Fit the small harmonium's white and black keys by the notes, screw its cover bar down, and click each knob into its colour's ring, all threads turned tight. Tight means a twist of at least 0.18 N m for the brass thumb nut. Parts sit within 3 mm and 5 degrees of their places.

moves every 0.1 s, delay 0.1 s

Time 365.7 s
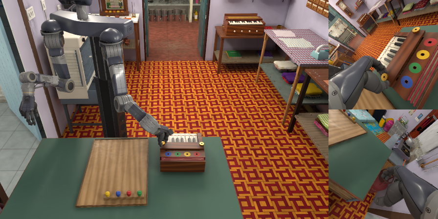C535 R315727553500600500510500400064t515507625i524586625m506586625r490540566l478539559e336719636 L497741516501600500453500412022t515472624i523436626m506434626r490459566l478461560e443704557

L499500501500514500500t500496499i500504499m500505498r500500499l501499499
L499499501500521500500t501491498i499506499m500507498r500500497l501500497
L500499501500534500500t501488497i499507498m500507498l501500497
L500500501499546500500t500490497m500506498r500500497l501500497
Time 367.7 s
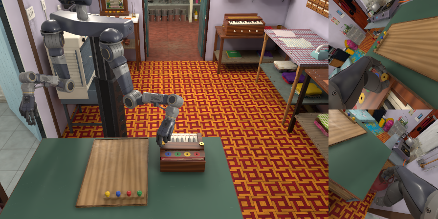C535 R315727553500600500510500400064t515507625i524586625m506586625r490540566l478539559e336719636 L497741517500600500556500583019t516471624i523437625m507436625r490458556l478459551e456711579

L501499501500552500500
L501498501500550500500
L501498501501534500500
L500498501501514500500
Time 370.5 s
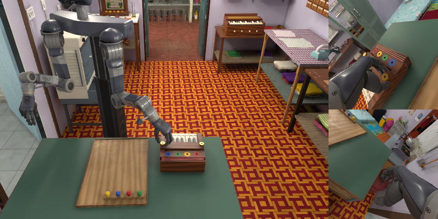C535 R315727553500600500510500400064t515507625i524586625m506586625r490540566l478539559e336719636 L497741517500600499405500532029t515475625i523431626m507431626r490459565l479461559e433718588

L501500501501449500500
L500500500501449500500
L500500501500449500500
L500500501500449500500
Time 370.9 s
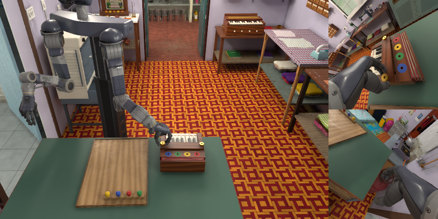C535 R315727553500600500510500400064t515507625i524586625m506586625r490540566l478539559e336719636 L497741516501600500410500457029t515475625i523431626m507431626r490459565l479461559e438713572

L500500501501451500500
L499499501501467500500
L499499501500487500500
hold
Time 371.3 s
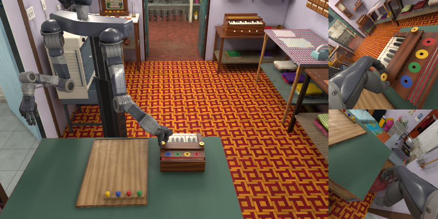C535 R315727553500600500510500400064t515507625i524586625m506586625r490540566l478539559e336719636 L497741516501600501455501411029t515475625i523431626m507431626r490459565l479461559e442703556

hold
L500499502499502500500t500494500i500506500m500506500
L500499501500503500500
L500499501500503500500t500494500i500506500m500506500
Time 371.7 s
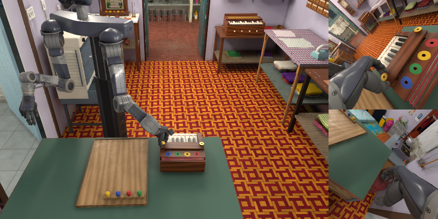C535 R315727553500600500510500400064t515507625i524586625m506586625r490540566l478539559e336719636 L497741516501600500456500410026t515474625i523432626m507432626r490459565l479461559e442703556

L499499501500504500500t500500499i500506499m499501499
L499499501500505500500t500495498i500502499m499503498
L499500501500507500500t500489497i500503499m500506498r500500499l500500499
L499499501499514500500t500486497i499504499m500507498r500500497l500500497
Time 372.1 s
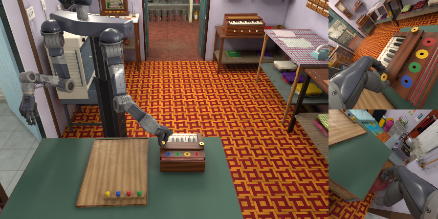C535 R315727553500600500510500400064t515507625i524586625m506586625r490540566l478539559e336719636 L497741516501600501451501413020t516472625i524437626m506435626r490459565l479461559e442704557

L499499502499522500500t500489498m500506499l501500497
L499499502500534500500m500506498r500500497
L499500502500545500500r500500497l501499498
L499500503499550500500t499489496i499505498m500506497l500500498
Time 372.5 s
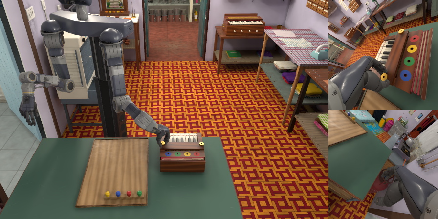C535 R315727553500600500510500400064t515507625i524586625m506586625r490540566l478539559e336719636 L497741516501600500419500441019t516470625i523437626m506435626r490459562l479461556e438712570

L499500503500552500500t499487496m500507497r500500497l500500498
L499500502500552500500t499486495i499506498l500500498
L500500503500551501500t498486496r500499497l500499498
L500500503499550501500l500499498
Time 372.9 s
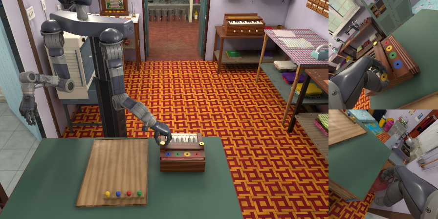C535 R315727553500600500510500400064t515507625i524586625m506586625r490540566l478539559e336719636 L497741516500600500400500506018t517470624i523437625m507436625r490459559l479460554e435718584

L500500503499549500500r500499498
L500500503499549500500
L501500503499549500500r500499499l500499499
L501499503499550501500e519497493
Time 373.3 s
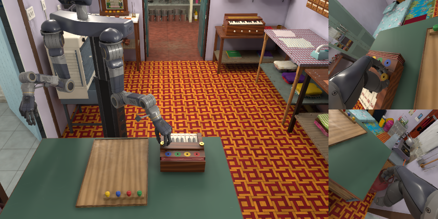C535 R315727553500600500510500400064t515507625i524586625m506586625r490540566l478539559e336719636 L496741516500600500431500573018t516469624i523437625m507435625r490458557l478459552e433719591

L501499503500551501500
L502499502499551501500
L502499502499551501500
L501499502499552501500
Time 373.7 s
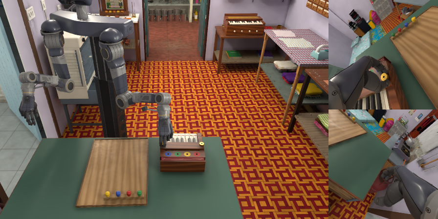C535 R315727553500600500510500400064t515507625i524586625m506586625r490540566l478539559e336719636 L497741517500600500500500600018t516470624i523437625m507435625r490458556l478458551e443717586

L502499501500552501500
L502498501500552501500
L501498501500552501500
L501498501500551501500
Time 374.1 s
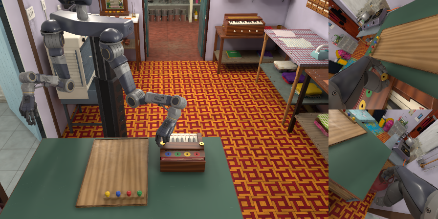C535 R315727553500600500510500400064t515507625i524586625m506586625r490540566l478539559e336719636 L497742517500600500571500571018t516470624i524437625m507435625r490458556l478458551e460708577

L501498501500550501500
L501498501500534501500
L501498501500514500500t497487496r499499499
hold
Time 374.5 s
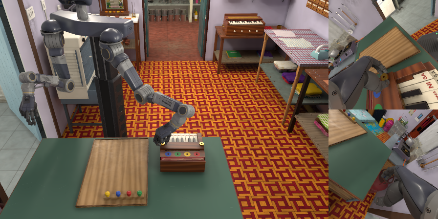C535 R315727553500600500510500400064t515507625i524586625m506586625r490540566l478539559e336719636 L497742517499600500599501511018t516469624i524437625m507435625r490458556l478458551e472696569

hold
L500498501501498501500t498489497i499506498m500507498
L500498500501496501500t500496499i500502499m500503499
L500498500500493500500t501501500i500499500m500499500
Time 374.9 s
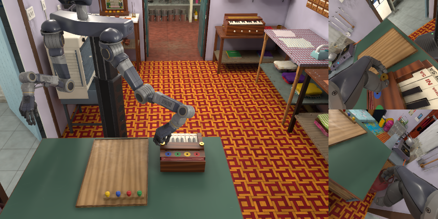C535 R315727553500600500510500400064t515507625i524586625m506586625r490540566l478539559e336719636 L497742517499600500600501509018t515469624i524437625m507435626r490457556l478458551e472696568

L500498501500489500500t501502500i500498500m500498500
L500497501500480500500t500503500i499497500m500497500
L499497501500471500500t500504500i500496500m500497500
L499498502500461500500t500503500
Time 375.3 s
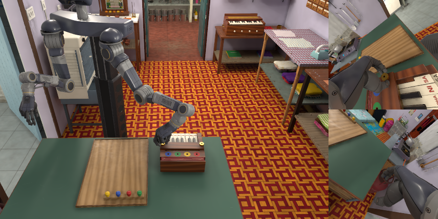C535 R315727553500600500510500400064t515507625i524586625m506586625r490540566l478539559e336719636 L498741517499600500596501527024t516472624i524434625m507432626r490457556l478458551e470699570

L499498502501453500500i500498500r500501502l500501501
L498498502501450500500t500501500m500500499r500502504l500502504
L498499502500450500500m499501499r500501503l501503504
L499500502500450500500r500501506l501501505e462520522
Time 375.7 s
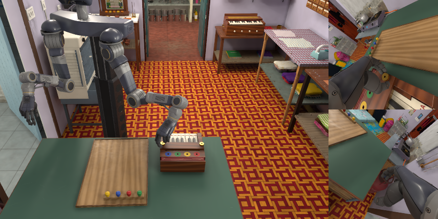C535 R315727553500600500510500400064t515507625i524586625m506586625r490540566l478539559e336719636 L497741517499600500559500581029t516475624i524431625m507430626r490458558l478459552e457710578

L499499501501450500500
L499499500501450499500r500500504l501500503
L499499500500449499500r500500502
L499499501500449500500r500500502l500500502
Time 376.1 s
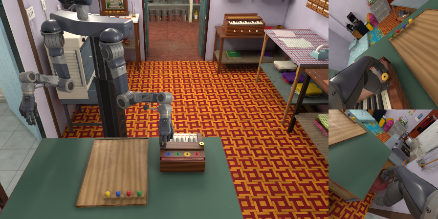C535 R315727553500600500510500400064t515507625i524586625m506586625r490540566l478539559e336719636 L497741517499600500486500599029t515475624i524431625m506431625r490459564l479461557e441717587

L499500501500450500500
L499500500500450499500l500500501
L500500499500449499500r500501501
L500499500501449500500
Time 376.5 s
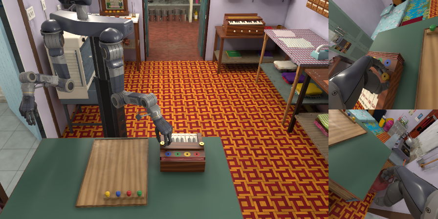C535 R315727553500600500510500400064t515507625i524586625m506586625r490540566l478539559e336719636 L497741517500600499422500562029t515475624i524431625m506431625r490459565l478461559e433719592

L500499500501449500500
L500499500501449500500
L500500500501449500500e515487460
L500500500501449500500
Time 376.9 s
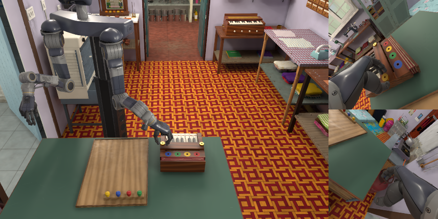C535 R315727553500600500510500400064t515507625i524586625m506586625r490540566l478539559e336719636 L497741516501600499400500490029t515475624i524431625m506431625r490460566l478461559e436717580

L501500501500449500500
L500500501500449500500
L499500501501453500500
L499499501500471500500
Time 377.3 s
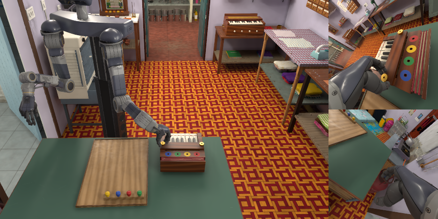C535 R315727553500600500510500400064t515507625i524586625m506586625r490540566l478539559e336719636 L497741516501600500436500423029t515475624i524431625m506431625r490460566l478461559e441708562

hold
L499499502500499500500
hold
hold
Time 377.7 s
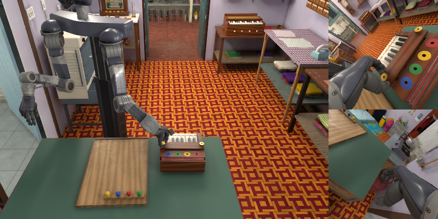C535 R315727553500600500510500400064t515507625i524586625m506586625r490540566l478539559e336719636 L497741516501600500458501409029t515475624i524431625m506431625r490460566l478461559e443703556

L500499501
hold
Lt500495500i500505500m500504500
L500499502500502500500
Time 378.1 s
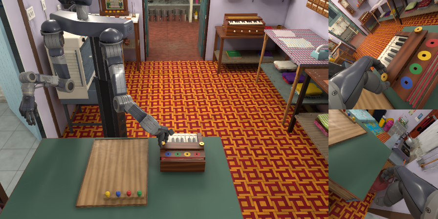C535 R315727553500600500510500400064t515507625i524586625m506586625r490540566l478539559e336719636 L497741516501600501457501410029t515475624i524431625m506431625r490460566l478461559e443703556

L500499502500504500500t499495500i500505500m500504500
L499499501499504500500t499500500i500505500m500504500
L499499501500504500500i500505500m500505500
L499500502500505500500t500497499i500501499m500501499
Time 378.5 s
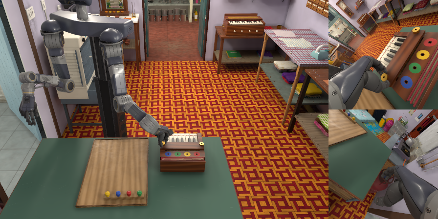C535 R315727553500600500510500400064t515507625i524586625m506586625r490540566l478539559e336719636 L497741516501600500454501411021t515472625i524436626m506435625r490460566l478461559e442704557

L499500501500510500500t501491498i499503499m500502499r500500499l501500499
L499500500500517500500t501486496i499504498m500503498r500500497l501500497
L499499501499528500500t501486496i499506498m500505498
L500499502499541501500t500487497i499507498r500500497l501500497
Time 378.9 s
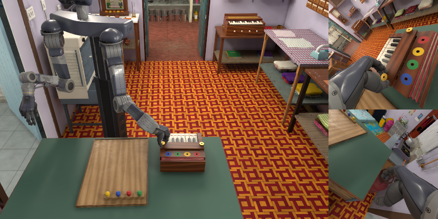C535 R315727553500600500510500400064t515507625i524586625m506586625r490540566l478539559e336719636 L497741516501600500440501420019t516471624i524437625m506436625r490460565l479461558e441707560

L500499502500549500500m500506498r500500497l501499497
L499500502500551500500
L499500502500551500500i499506498r500500497l500500498
L500500503500551500500r500499497l500500498
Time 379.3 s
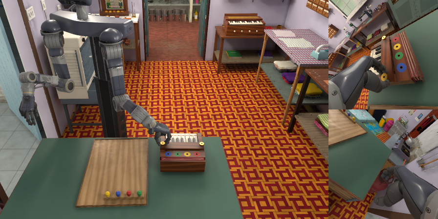C535 R315727553500600500510500400064t515507625i524586625m506586625r490540566l478539559e336719636 L497741516500600500403500477018t516470624i524438625m506436625r490460561l479460555e437716577

L500500503499551501500
L500500503499550501500
L500500503499549500500t498488496r500499498l500499499
L500500503499549500500
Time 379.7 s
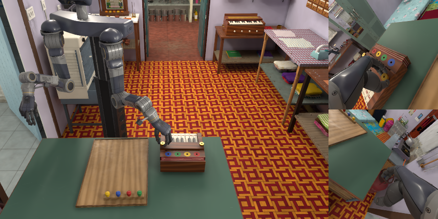C535 R315727553500600500510500400064t515507625i524586625m506586625r490540566l478539559e336719636 L497741516500600500414500551018t517470624i524437625m506436625r490460558l479460553e433719590

L500500502500549500500
L501500502500550501500r500499499l500499499e523495489
L501500502499551501500
L501499502499552501500
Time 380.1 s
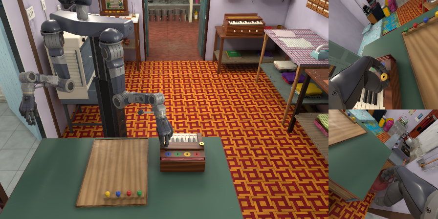C535 R315727553500600500510500400064t515507625i524586625m506586625r490540566l478539559e336719636 L497741517500600500471500596018t516470624i524437625m506436625r490459557l478459552e438718589

L501499502500552501500r499499499
L501499502500552501500
L501499501500552502500
L501499501500552501500
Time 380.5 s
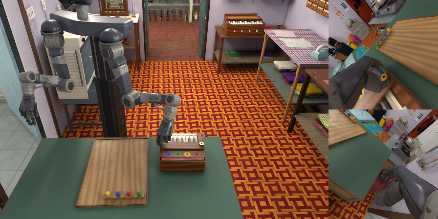C535 R315727553500600500510500400064t515507625i524586625m506586625r490540566l478539559e336719636 L497742517501600500547500588018t516470624i524437625m506436625r490457556l478458551e453712581

L501498501500552501500
L501498501500552501500
L501498501500544501500
L501498501501523501500
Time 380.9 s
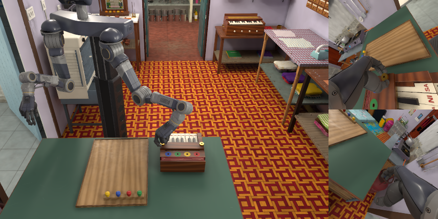C535 R315727553500600500510500400064t515507625i524586625m506586625r490540566l478539559e336719636 L497742517500600500596500529018t516470624i524437625m506436625r490457556l478458551e469700571

L501498501501507500500
hold
hold
L500498501500498501500t499493499i499504499m500504499
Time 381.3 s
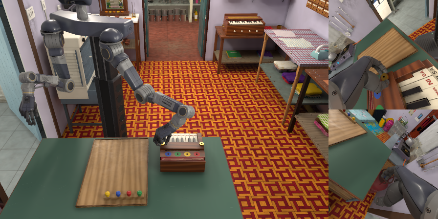C535 R315727553500600500510500400064t515507625i524586625m506586625r490540566l478539559e336719636 L497742517500600500600500509018t516470624i524437625m506436625r490457556l478458551e472696568

L500498501500496501500t500499500i500501500m500501500
L500498501501493500500t500501500i500499500m500499500
L500498501501489500500t500502500i500498500m500498500
L500497501501480500500t500503500i500497500m500497500
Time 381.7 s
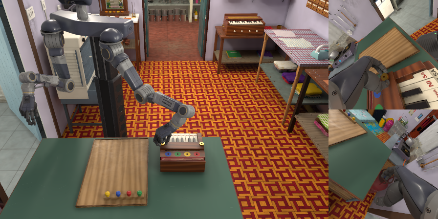C535 R315727553500600500510500400064t515507625i524586625m506586625r490540566l478539559e336719636 L497742517500600500599500514021t516471624i524436626m506434625r490457556l478458551e471696569

L499497502500471500500
L499498503500461500500i500498500
L499498502500453500500t500501500r500501502l500501501
L498498501500450500500t500501500r500501504l501502503
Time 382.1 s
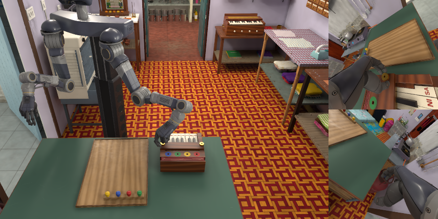C535 R315727553500600500510500400064t515507625i524586625m506586625r490540566l478539559e336719636 L498741517500600500584500554026t516473624i524433626m506432626r490457556l478458551e465704574

L498499501501450500500l501502505
L499500501501450500500t499501500r500501506l500501503e463520521
L499500501500450500500l500500502
L499499501500450500500r500501505l500500502
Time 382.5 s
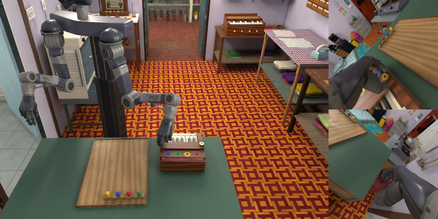C535 R315727553500600500510500400064t515507625i524586625m506586625r490540566l478539559e336719636 L497741517499600500524500597028t516474624i524432626m506432626r490459561l478460555e449715583

L499499501500450500500r500500502
L499499501500450499500r500500502l501500502
L499499500500450499500
L499499499500449500500l501500502
